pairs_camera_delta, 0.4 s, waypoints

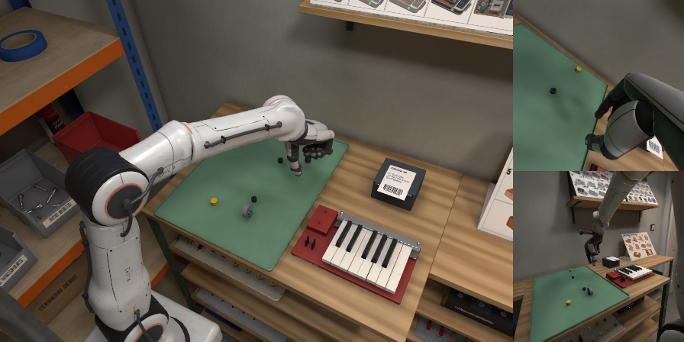R 136 -21 1124, 9 72 69, 56 -61 57, 21, tips 21 37 177, 22 95 178, 9 62 106, -14 57 94, -31 55 85. Base. Camera 1801, -9 -69 -71

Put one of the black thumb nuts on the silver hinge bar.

position x=-57 y=-55 z=+117 rotation rx=+0.8 ry=-1.8 rz=-0.8 grip=+1 thumb thumb_x=+0 thumb_y=+0 thumb_z=+0 index index_x=+0 index_y=+1 index_z=+0 middle middle_x=-1 middle_y=+0 middle_z=+0 ring ring_x=+0 ring_y=+0 ring_z=+0 little little_x=+1 little_y=+0 little_z=+0 | base forward=+0 left=+0 turn_left=+0.0
